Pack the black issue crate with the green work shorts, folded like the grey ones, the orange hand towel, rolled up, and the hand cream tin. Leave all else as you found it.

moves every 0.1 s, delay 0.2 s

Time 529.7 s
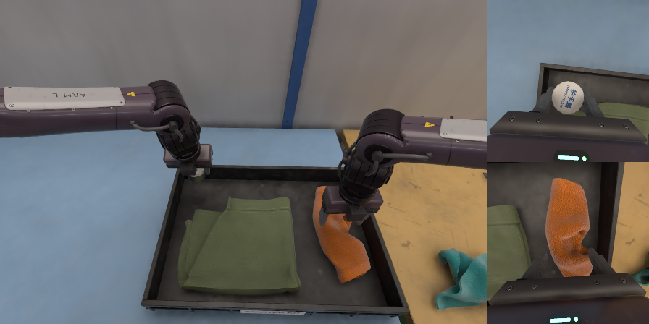C549 R561640321507600501600493500080e612540283 L466635357499595531600501501054e409540298 E500549

R501487490500500501500 L502513498
R500488489500500502500 L502513498
R501488488 L501515497
R502488487500500501500 L501515498
R501489487500500502500 L501515498
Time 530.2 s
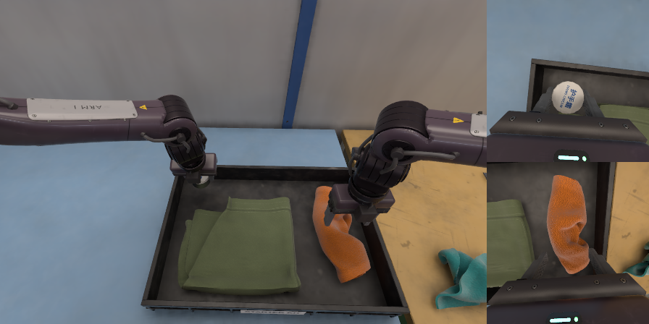C549 R562633317504600501600496500080e616539278 L468643356499595531600501501054e411544300 E500549

R501491487 L500514498e506506503
R501493488499500501500 L500512498
R500493491 L500510498
R500495493 L499508498
R500497494 L499505499
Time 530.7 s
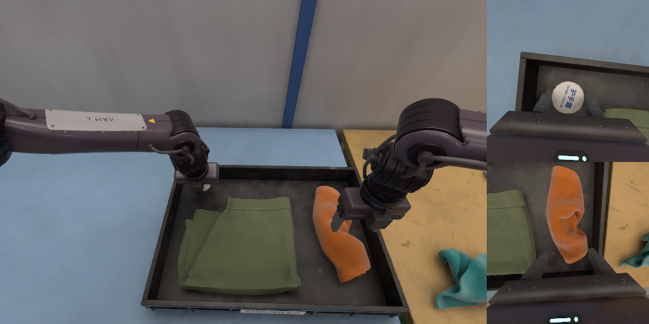C549 R563628311501600501600499500080e620539271 L468651356499595531600501501054e413548302 E500549

R500498496500500501500
hold
hold
R499499499
hold
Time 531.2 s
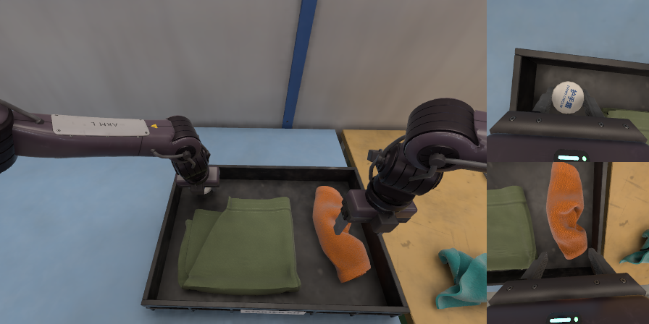C549 R563626309500600500600500500080e622539269 L468654356499595531600501501054e414550302 E500549

L499500499
L499501499
L499502499
L500502499
L500502499
L499502499
